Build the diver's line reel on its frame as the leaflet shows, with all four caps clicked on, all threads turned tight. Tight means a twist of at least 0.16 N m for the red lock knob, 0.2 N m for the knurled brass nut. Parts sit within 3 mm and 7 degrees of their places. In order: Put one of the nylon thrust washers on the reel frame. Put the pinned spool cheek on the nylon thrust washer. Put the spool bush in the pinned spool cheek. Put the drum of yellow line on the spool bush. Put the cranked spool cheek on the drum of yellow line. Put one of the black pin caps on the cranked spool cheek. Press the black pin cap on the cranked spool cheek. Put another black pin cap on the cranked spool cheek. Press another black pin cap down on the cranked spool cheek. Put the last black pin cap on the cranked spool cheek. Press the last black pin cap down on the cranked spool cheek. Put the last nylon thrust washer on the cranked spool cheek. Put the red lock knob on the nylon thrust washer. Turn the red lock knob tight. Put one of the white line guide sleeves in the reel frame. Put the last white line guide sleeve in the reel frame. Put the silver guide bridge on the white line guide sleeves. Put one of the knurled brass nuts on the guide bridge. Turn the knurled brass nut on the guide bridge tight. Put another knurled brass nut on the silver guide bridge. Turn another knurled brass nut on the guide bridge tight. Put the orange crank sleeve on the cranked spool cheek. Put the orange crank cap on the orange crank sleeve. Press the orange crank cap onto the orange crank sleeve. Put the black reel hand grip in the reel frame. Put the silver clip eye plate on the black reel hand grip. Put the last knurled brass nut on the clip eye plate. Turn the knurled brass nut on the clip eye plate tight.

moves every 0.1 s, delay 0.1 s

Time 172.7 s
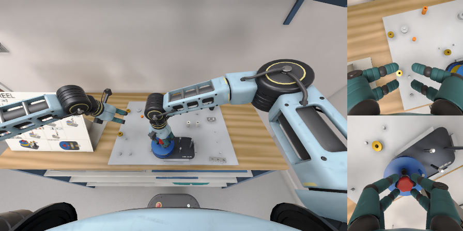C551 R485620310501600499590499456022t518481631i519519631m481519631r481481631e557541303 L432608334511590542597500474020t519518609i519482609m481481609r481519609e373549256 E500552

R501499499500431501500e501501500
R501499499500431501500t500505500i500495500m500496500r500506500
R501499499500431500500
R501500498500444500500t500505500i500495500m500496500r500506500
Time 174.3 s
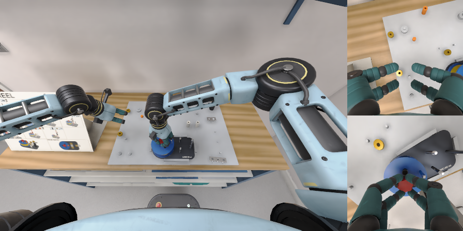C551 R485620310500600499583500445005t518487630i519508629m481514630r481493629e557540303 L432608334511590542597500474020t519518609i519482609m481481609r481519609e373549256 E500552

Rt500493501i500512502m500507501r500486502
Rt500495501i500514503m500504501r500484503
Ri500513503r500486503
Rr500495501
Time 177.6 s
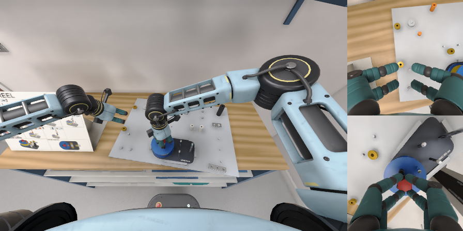C551 R485620309500600500556500417003t519489630i519508629m481511631r481492629e557539303 L432608334511590542597500474020t519518609i519482609m481481609r481519609e374549256 E500552

R501499500500502500500
R502499500501502500500
Rt499512495i500491495m500483491r500510495
Rt500504499i500497499m500494498r500503499
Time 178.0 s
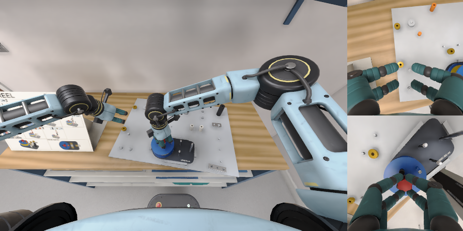C551 R485620309500600500559501419003t519489630i519508629m481511631r481492629e557539303 L432608334511590542597500474020t519518609i519482609m481481609r481519609e374549256 E500552

Rt500499500i500501500m500501500r500499500
Rt500497500i500503500m500503500r500496500
Rt500495500i500506500m500505500r500494500
Rt499493500i500511501m500508500r500488501
R502498500500504500500t499493500i500514502r500485502
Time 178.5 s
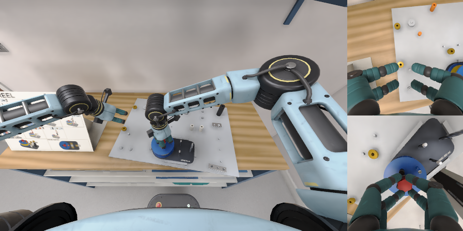C551 R485620309500600501558501419007t519485631i519508628m481514631r481492629e557539303 L433608334511590542597500474020t519518609i519482609m481481609r481519609e374549256 E500552

Rt499497500i500517503m500504500r500483503
Ri500520504r500480504
Ri500522505r500478505
Ri500525505r500475505
Ri500527505r500473505
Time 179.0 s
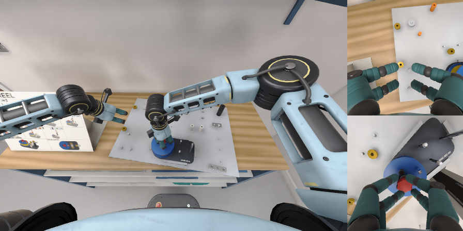C551 R485620309500600500558500419013t518480631i519509627m481520631r481491627e557539303 L433608334511590542597500474020t519518609i519482609m481481609r481519609e374549256 E500552

Ri500522504r500473504
Ri500498500r500499500
Ri500489499r500510499
Ri500488499r500513499
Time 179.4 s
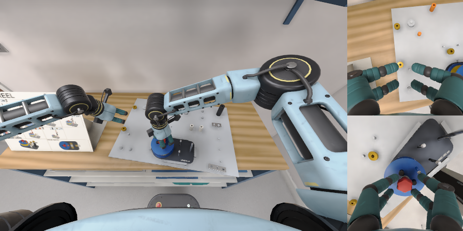C551 R485620310500600500556500417036t518480631i519532632m481520631r481466632e557539303 L432608334511590542597500474020t519518609i519482609m481481609r481519609e373549256 E500552

Rr500509499
hold
R501498500
R502490500
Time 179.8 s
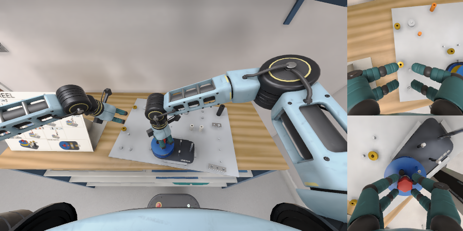C551 R485620310500600501555501417025t518480631i519521631m481520631r481479631e557539303 L432608334511590542597500474020t519518609i519482609m481481609r481519609e373549256 E500552

R506481502501502499500t500498500i500501499m500502500r500499500
R524480509502508497500
R543485517503515494500i500501500
R559492524504520492500
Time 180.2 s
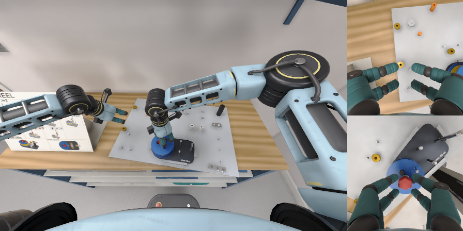C551 R488615311501600502553501415026t518479631i519521631m481521631r481479631e560536302 L432608334512590542597500474020t519518609i519482609m481481609r481519609e374549256 E500552

R566495528504523491500
R568496530503524490500
R568496530502524489500
R567498530501524488500e524495492
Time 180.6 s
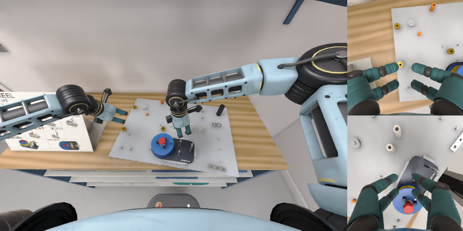C551 R509613321511599504529501404028t518478631i519522631m481522631r481478631e573532299 L432608334511590542597500474020t519518609i519482609m481481609r481519609e373549256 E500552

R566503529501524488500e518498494
R558514526501521490500
R548525521501517492500
R530530512500511495500
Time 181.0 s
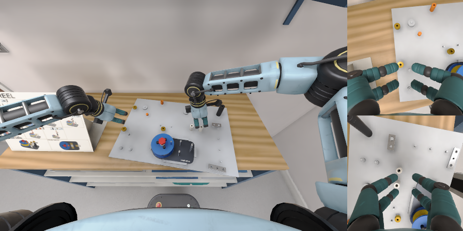C551 R532614331525597500500500400028t518478631i519522631m481522631r481478631e581532297 L432609334512590542597500474020t519518609i519482609m481481609r481519609e373549256 E500552

R515527505
R505518501
R502508499501500499500
hold
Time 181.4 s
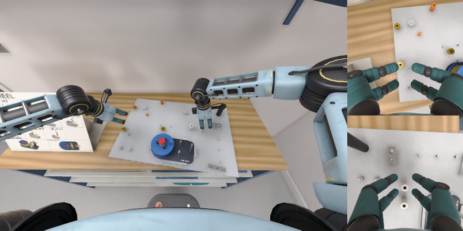C551 R540623334529596497490500400028t518478631i519522631m481522631r481478631e581537297 L432609334511590542597500474020t519518609i519482609m481481609r481519609e373549256 E500552

hold
hold
R500508500
R500516500
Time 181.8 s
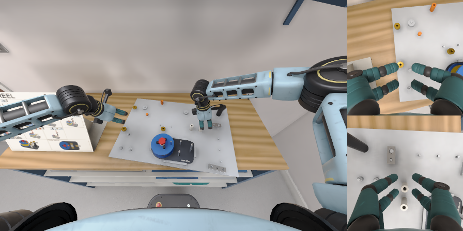C551 R540624335529596498491500400028t518478631i519522631m481522631r481478631e581537298 L432609334511590542597500474020t519518609i519482609m481481609r481519609e373549256 E500552

R500520499
R501517499
R501510499
R501505499
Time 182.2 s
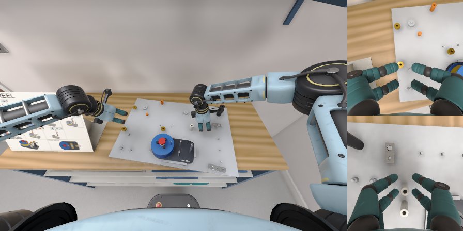C551 R540630335530595497491500400028t518478631i519522631m481522631r481478631e580540299 L432609334511590542597500474020t519518609i519482609m481481609r481519609e373549256 E500552

hold
Rt500505500i500494500m500494500r500506500
Rt500503500i500498499m500498499r500502499
Rt500504499i500493498m500493498r500507498
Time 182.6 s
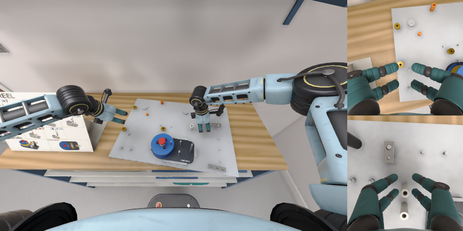C551 R540631335529596498491500400023t518480631i519520631m481520631r481480631e579541299 L432609334511590542597500474020t519518609i519482609m481481609r481519609e373549256 E500552

Rt500504500i500495500m500495500r500505500
Ri500497501m500497501r500503501
Rt500503501i500497501m500503501r500497501
Rt500504500i500496500
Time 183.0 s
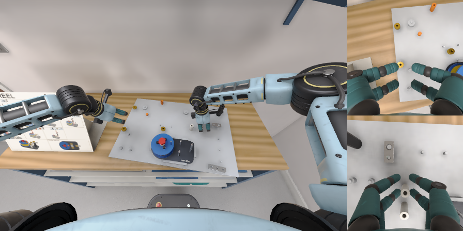C551 R540631335529596498491500400015t518484631i519515631m481517631r481483631e579541299 L432609334511590542597500474020t519518609i519482609m481481609r481519609e373549256 E500552

Rt500501500i500499500m500498500r500502500
Rt500503499i500495498m500492498r500509498
Rt500505498i500491496m500486496r500514496
Rt501500500i500499500m500499500r500501500
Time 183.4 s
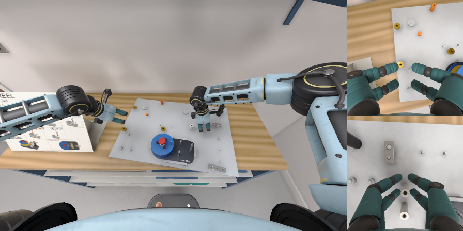C551 R540631335529596498491500400009t518487631i519512631m481517631r481483631e579541299 L432609334511590542597500474020t519518609i519482609m481481609r481519609e373549256 E500552

Rt500502499i500497499m500495498r500505498
Rt500504499i500495498m500490496r500510496
Rt500506498i500491496m500487495r500513495
hold
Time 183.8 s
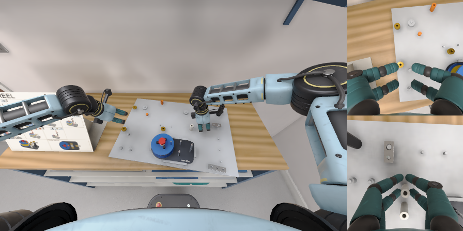C551 R540631335529596498491500400001t519490629i519507629m481516631r481484631e579541299 L432609334511590542597500474020t519518609i519482609m481481609r481519609e373549256 E500552

Rt500500499i500499500m500492497r500508497
Rt500497501i500503502m500497499r500504499
hold
Rt500500501i500501500m500494498r500506498
Rt500504498i500495497m500489496r500511495
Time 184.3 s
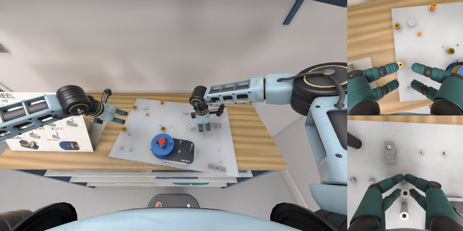C551 R540631335529596498491500400001t519490630i519507629m481516631r481484631e579541299 L432609334511590542597500474020t519518609i519482609m481481609r481519609e373549256 E500552

Rt500505498i500493496m500487495r500513495
Ri500494497r500512495
Rt500501500i500499500m500492497r500508497
Rt500497501i500503502m500496499r500503499
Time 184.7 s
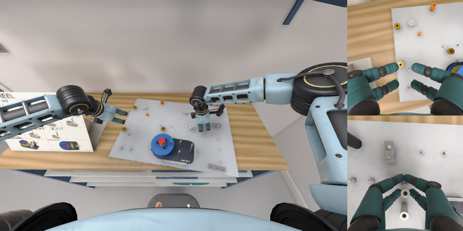C551 R540631335529596498491500400000t519491629i519506628m481516631r481485631e579541299 L432609334511590542597500474020t519518609i519482609m481481609r481519609e373549256 E500552

hold
Rm500496499
Rt500502499i500497498m500492497r500509497
Rt500505498i500493496m500487495r500513495
Rt500505498
Ri500495498
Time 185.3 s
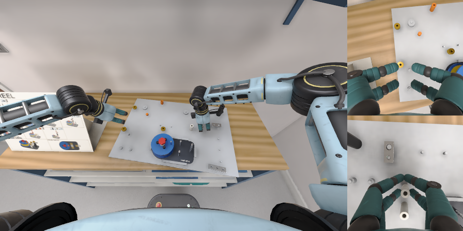C551 R540631335529596498491500400000t519492629i519505628m481515630r481485630e579541299 L432609334511590542597500474020t519518609i519482609m481481609r481519609e373549256 E500552

Rt500498501i500504502m500497499r500503499
hold
Rt500498501
Rt500502499i500497498m500492497r500508497
Rt500505498i500492496m500487495r500513495
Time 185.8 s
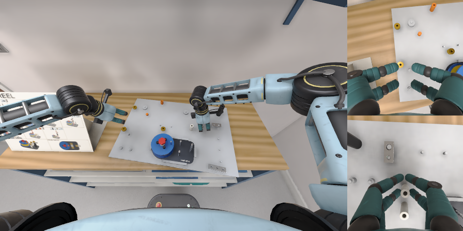C551 R540631335529596498491500400001t519490630i519508629m481516631r481484631e579541299 L432609334511590542597500474020t519518609i519482609m481481609r481519609e373549256 E500552

hold
Rt500503499i500495498m500488496
Rt500497501i500503502m500497499r500503499
hold
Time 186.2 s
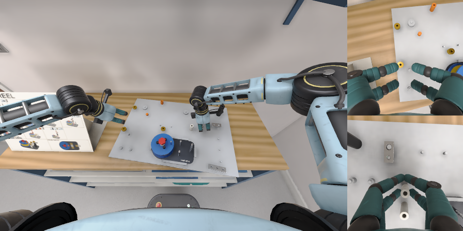C551 R540631335529596498491500400000t519492629i519505628m481515630r481485630e579541299 L432609334511590542597500474020t519518609i519482609m481481609r481519609e373549256 E500552

hold
Rt500502499i500497498m500492497r500509497
Rt500505498i500493496m500488495r500513495
hold
Ri500495498m500488496
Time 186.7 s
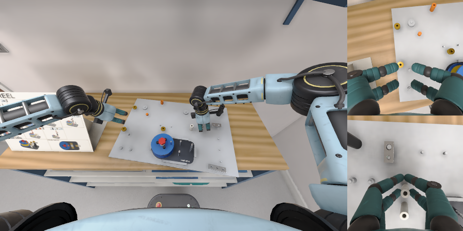C551 R540631335529596498491500400000t519491629i519505628m481515630r481485630e579541299 L432609334511590542597500474020t519518609i519482609m481481609r481519609e373549256 E500552

Rt500497501i500504501m500497499r500503499
hold
Rt500498501i500503501
Rt500502499i500497499m500492497r500508497
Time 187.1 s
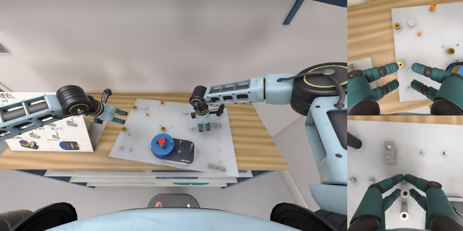C551 R540631335529596498491500400001t519490629i519507628m481516630r481484631e579541299 L432609334511590542597500474020t519518609i519482609m481481609r481519609e373549256 E500552

Rt500505498i500492497m500487495r500512495
Rt500505498m500488496
R501498499i500495498r500512496
R501493499t500498501i500504501m500497499r500503499
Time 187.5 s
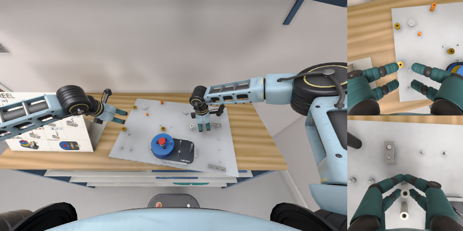C551 R540631335529596498491500400000t519492629i519504628m481515630r481485630e579541299 L432609334511590542597500474020t519518609i519482609m481481609r481519609e373549256 E500552

R501486499
R501481499t500498501i500503501m500497499
R501480498t500502499i500497499m500492497r500508497
R501485499t500505498i500492497m500488495r500513495
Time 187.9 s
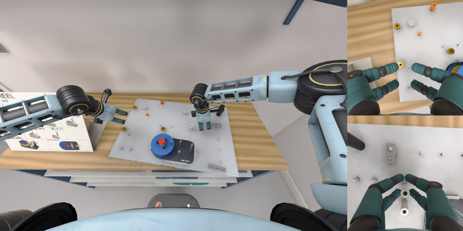C551 R540626335529596498491501400001t519490630i519508629m481516630r481484630e581538298 L432609334511590542597500474020t519518609i519482609m481481609r481519609e373549256 E500552

Ri500493497
R500497499t500503499m500488496r500512496
Rt500497501i500503501m500497499r500503499
hold
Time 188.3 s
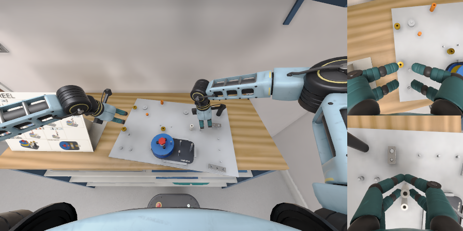C551 R540624335529596498491500400000t519492629i519505628m481515630r481485630e581537298 L432609334511590542597500474020t519518609i519482609m481481609r481519609e373549256 E500552

Rm500497499
R501500499t500502499i500498499m500492497r500508497
Rt500505498i500493497m500488496r500513495
hold
Ri500495498r500512496
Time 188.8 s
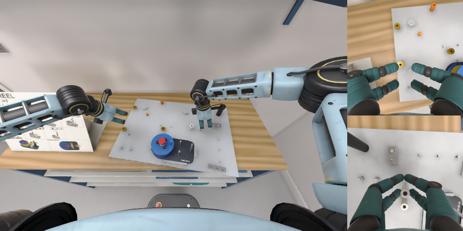C551 R540624335529596498491500400000t519491629i519505628m481515630r481485630e581537298 L432609334511590542597500474020t519518609i519482609m481481609r481519609e373549256 E500552

Rt500498501i500503501m500497499r500504499
R498498496i500504502r500503499
R489494490500501499500t500498501
R477489480500503499500t500501500i500499500m500493498r500507498
